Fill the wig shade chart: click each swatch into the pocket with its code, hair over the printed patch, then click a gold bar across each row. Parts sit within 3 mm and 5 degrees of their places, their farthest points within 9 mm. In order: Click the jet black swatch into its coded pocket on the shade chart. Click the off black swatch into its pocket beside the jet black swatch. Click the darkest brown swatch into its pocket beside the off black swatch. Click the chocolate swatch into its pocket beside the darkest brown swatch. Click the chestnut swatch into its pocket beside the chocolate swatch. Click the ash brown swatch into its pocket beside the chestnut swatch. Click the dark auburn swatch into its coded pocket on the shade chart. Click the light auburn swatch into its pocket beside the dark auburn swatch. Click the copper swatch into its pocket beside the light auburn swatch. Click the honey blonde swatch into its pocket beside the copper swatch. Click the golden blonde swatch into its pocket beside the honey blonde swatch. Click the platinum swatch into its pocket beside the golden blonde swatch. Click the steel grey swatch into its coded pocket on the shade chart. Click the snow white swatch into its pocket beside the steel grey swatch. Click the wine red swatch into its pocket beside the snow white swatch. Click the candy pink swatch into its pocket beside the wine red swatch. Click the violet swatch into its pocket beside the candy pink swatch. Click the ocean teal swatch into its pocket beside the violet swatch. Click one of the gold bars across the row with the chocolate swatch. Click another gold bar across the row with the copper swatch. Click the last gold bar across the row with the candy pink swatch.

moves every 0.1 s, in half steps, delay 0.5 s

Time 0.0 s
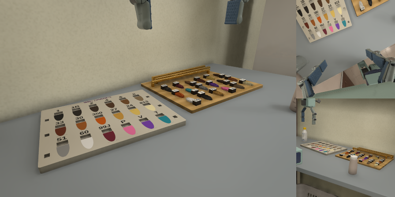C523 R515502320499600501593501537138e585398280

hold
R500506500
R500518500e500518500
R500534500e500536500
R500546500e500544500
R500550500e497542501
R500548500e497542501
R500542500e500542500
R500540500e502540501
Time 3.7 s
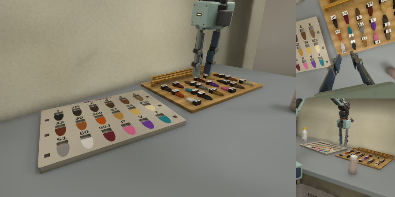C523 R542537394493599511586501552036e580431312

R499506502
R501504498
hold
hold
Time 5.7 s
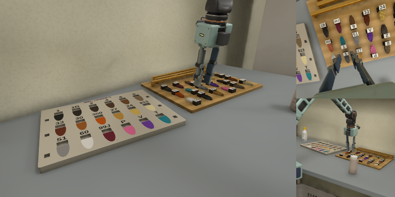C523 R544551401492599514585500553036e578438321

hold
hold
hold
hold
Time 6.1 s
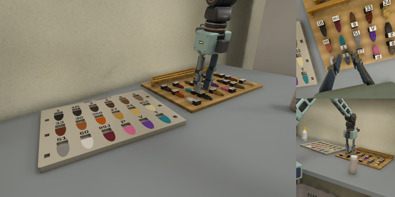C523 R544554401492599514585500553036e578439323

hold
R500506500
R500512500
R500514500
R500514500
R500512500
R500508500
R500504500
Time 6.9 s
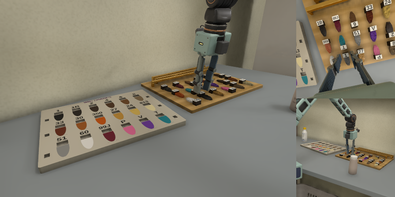C523 R544555401492599514585500553036e577439323

hold
R500500500500500500464
hold
hold
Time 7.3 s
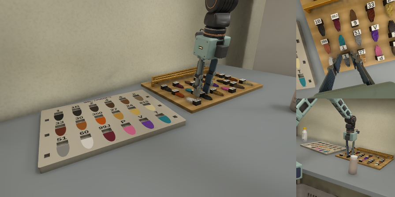C523 R544557401492599514585500553036e577440324

hold
hold
hold
hold
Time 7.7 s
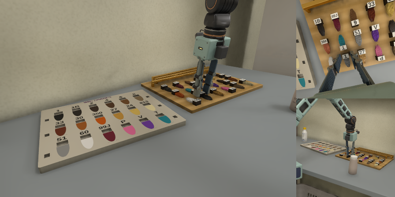C523 R544558401492599514585500553027e577440324

hold
R500494500
R500480500
R500468500
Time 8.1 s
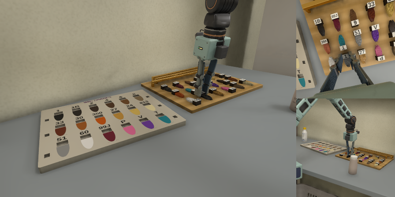C523 R544557401492599514585500553023e577440324

R500460500
R500460500
R500464500
R500478500
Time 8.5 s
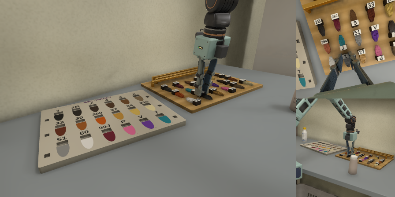C523 R544556401492599514585500553023e577440323

R500488500
R500494500
hold
hold
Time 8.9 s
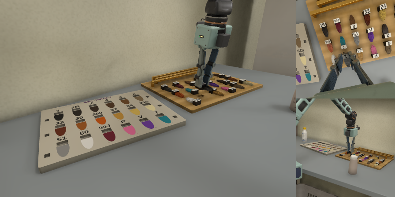C523 R544547401492599514585500553023e579437320

hold
B501502502
B502506507
B504513515
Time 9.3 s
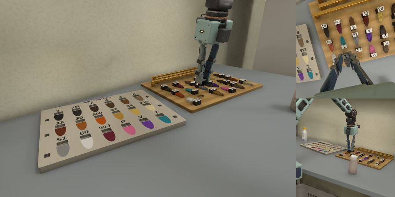C523 R544546401492599514585500553023e579436320

B506520523
B508526529
B509530534
B510532537
B511534539
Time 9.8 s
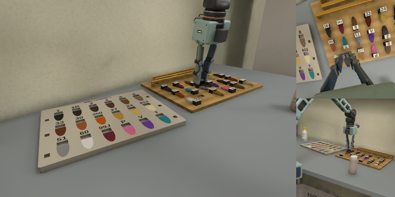C523 R538546400491599513584500555023e575436319

B511535539
B510533538
R500500500 B508529534
B507525529
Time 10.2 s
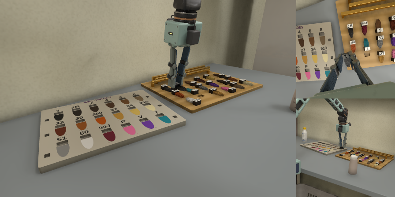C523 R512546391490599513578500563023e556436314

B506520523
B505513515
B502506507
hold
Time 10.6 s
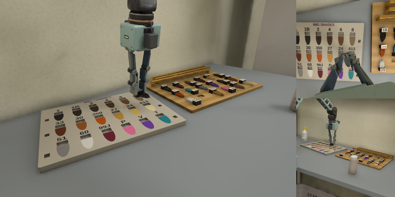C523 R483546378489599511570499571023e536436307

hold
hold
hold
R495500493
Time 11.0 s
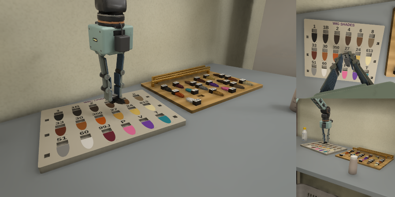C523 R470546371489599511566499575023e527437303

R488500484500502500500
R473500466500506500500
R459500451498510499500
R442500437499514497500
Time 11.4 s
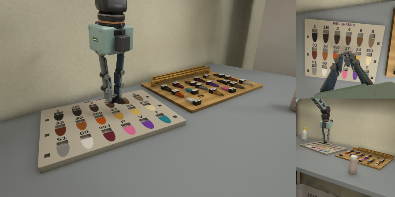C523 R471546371488599511566500575023e527436303

R429500431499516497500
R425502446498516499500
R422502467498518499500
R424502500500518500500
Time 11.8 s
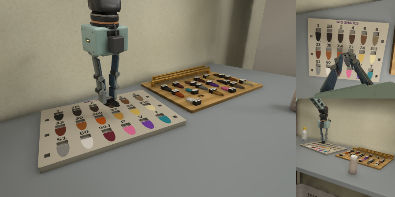C523 R465546364489599511570500572023e525436299

R425502526499516502500
R430504554499516502500
R430506573499516502500
R442516573499514502500
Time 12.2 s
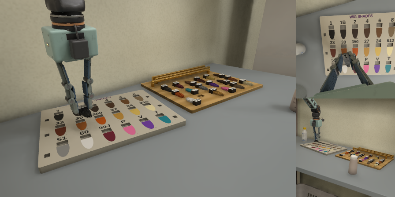C523 R449546353492599511578500562023e515439294

R456520565500512500500
R472522544
R483522525501504503500
R491516511
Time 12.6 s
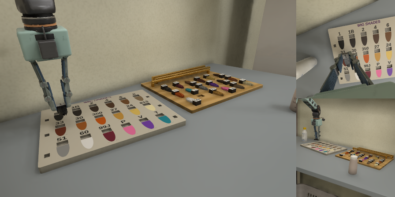C523 R433547363494599511585500552023e503455302

R498512503502500501500
R500508500
R500502500
hold
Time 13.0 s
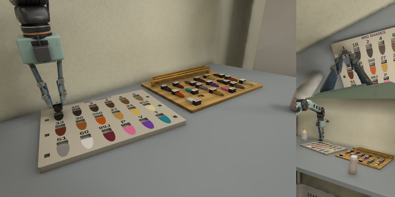C523 R427552373494599510589500546023e498472310

hold
hold
hold
hold
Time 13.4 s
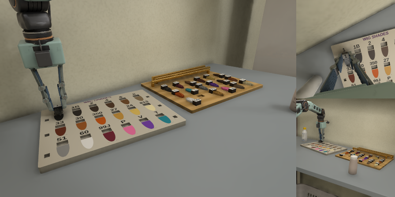C523 R427553373494599511589500546023e497473310

R497504501
R496506500
R496508500
R498506499
R500512500
R500518500
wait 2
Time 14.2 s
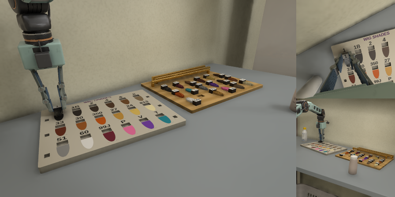C523 R426554373494599511589500546023e497474310

R500522500
R501534498
R501546498
R501556498
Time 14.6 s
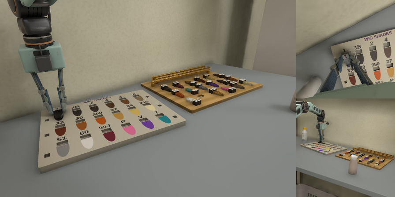C523 R426556373494599511589500546023e497474310

R501556498
hold
hold
R500528500
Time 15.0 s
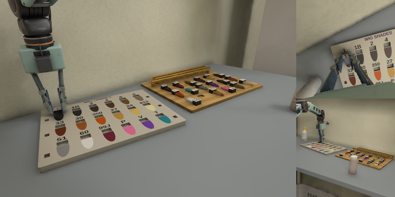C523 R426556373493599512589501547023e497474310

R499504502
R500498500
R500496500
hold
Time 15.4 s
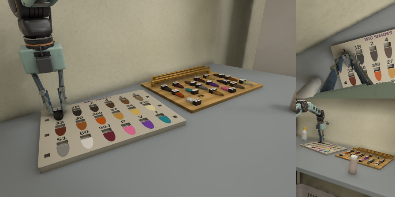C523 R426556373493599513589501547023e497474310

hold
R500496500498500499513
R500494500
R500478500
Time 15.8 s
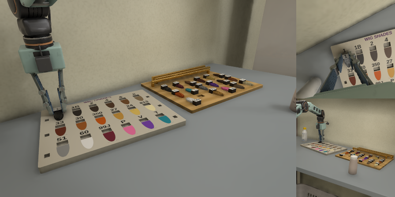C523 R426556373494599511589500546023e497474310

R502462501
R504440505500500500500
R512432511
R526440527
R541456544500498500500
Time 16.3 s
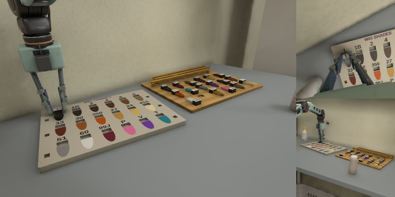C523 R426555373494599511589500546036e497474310

R558472563
R571484573500498500500
R580496578500498500500
R582502575502498501500
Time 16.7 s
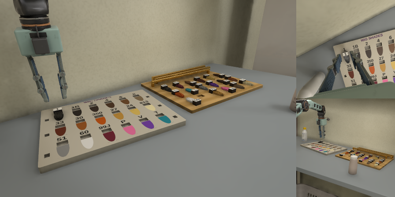C523 R427542375494599511589500546036e499471311

R586502570502498501500
R587500566
R589500562503498499500
R593502556503496499500
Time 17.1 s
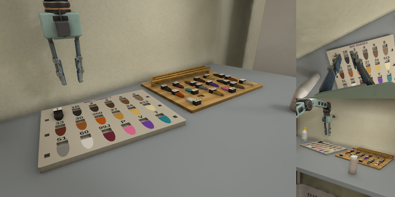C523 R443536391493599511588501548036e507469319

R597498549
R599498545500498500500
R602500540500498500500
R604500536502498501500
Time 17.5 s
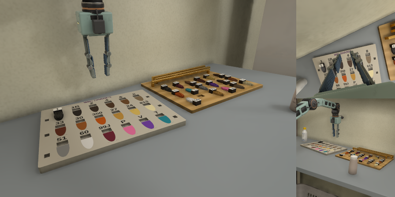C523 R460537404493599512587501549036e517466325

R607500531
R605502530503498499500
R588506523
R569510517
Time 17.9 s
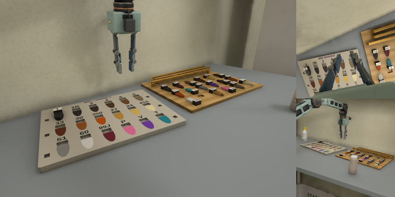C523 R481537415492599512586500551036e528461329

R542510511
R525510505
R509508501500498500500
hold
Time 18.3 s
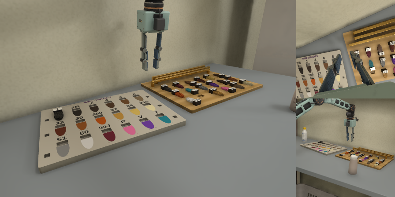C523 R504537422492599514585500552036e538456330

R500504500
hold
hold
hold
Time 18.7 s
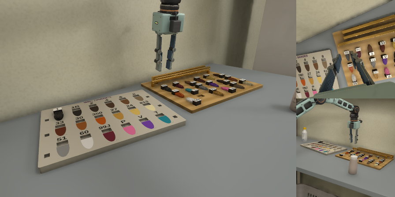C523 R512539424491599514585500553036e541456331

hold
hold
hold
R500502500
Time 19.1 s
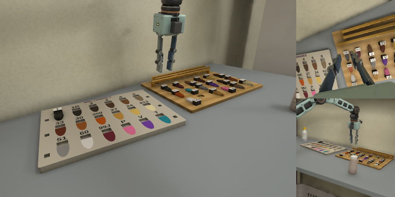C523 R512540424491599514585500553036e541456331

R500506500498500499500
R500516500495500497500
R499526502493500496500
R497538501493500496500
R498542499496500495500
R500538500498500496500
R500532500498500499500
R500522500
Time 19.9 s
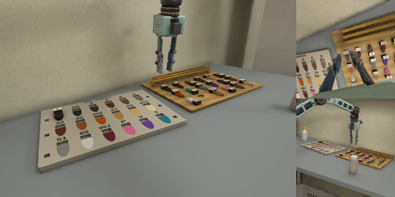C523 R512542424493599511585500553036e540459333

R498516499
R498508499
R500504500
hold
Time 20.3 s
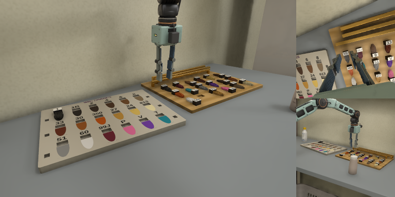C523 R512551424496600508585500553036e539464336

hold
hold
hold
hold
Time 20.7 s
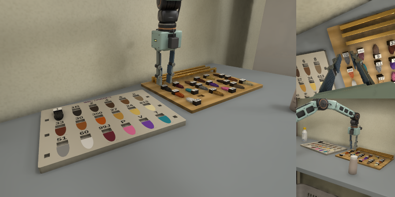C523 R512554424495600508585500553036e539465336

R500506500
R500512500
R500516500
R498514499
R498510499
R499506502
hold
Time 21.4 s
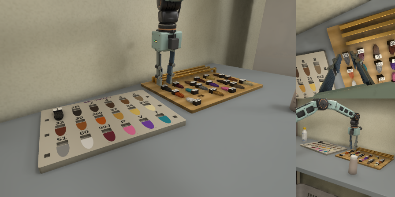C523 R512555424495600508585500553036e539465336

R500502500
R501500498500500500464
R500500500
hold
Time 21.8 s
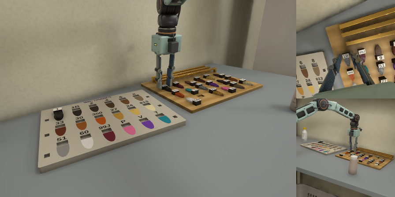C523 R512557424495600508585500553036e539466337

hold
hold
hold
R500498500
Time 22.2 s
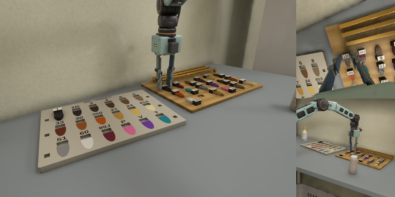C523 R512557424495600508585500553024e539466337

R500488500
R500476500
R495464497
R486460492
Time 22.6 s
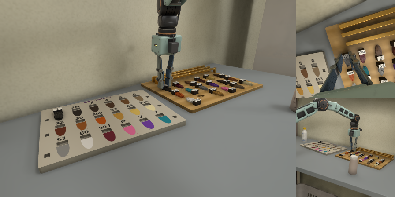C523 R512557424495600508585500553023e539467337

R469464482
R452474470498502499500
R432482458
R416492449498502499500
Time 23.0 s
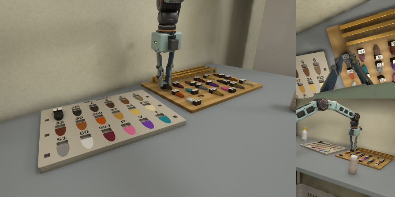C523 R512553424495600508585500553023e539465336

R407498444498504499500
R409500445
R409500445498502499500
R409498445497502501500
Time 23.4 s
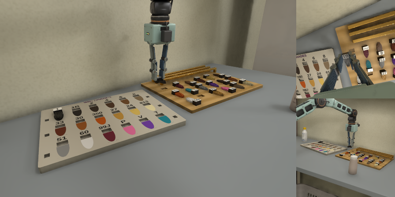C523 R502547418496600507585500552023e534461332

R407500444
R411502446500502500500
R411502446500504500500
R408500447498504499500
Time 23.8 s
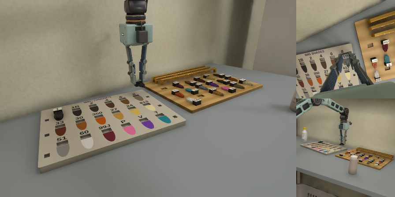C523 R482546406497600507586500550023e525459325

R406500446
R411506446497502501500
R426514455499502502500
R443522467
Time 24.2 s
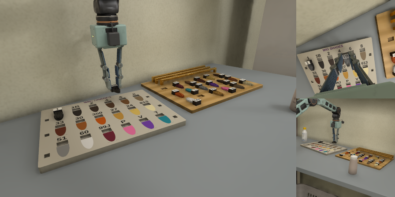C523 R462546394497600506587500549023e515461320

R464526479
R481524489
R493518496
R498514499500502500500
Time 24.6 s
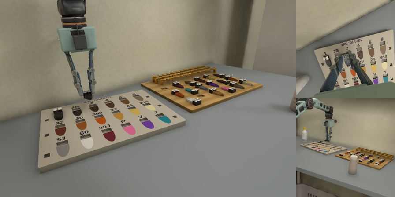C523 R443548383497600505588500547023e505469316

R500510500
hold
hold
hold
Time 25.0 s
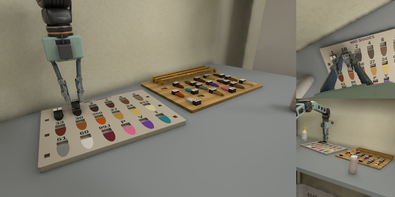C523 R437553380497600505588500547023e502472316

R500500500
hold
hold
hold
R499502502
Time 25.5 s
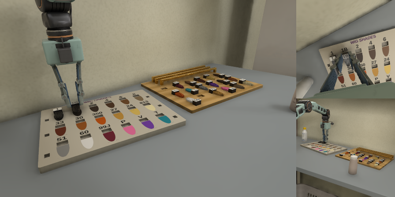C523 R437554379497600505589500546023e502473316

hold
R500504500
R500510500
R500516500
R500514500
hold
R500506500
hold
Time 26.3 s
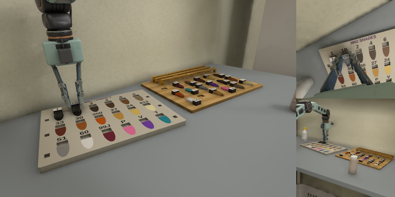C523 R437555380497600505589500546023e502474316

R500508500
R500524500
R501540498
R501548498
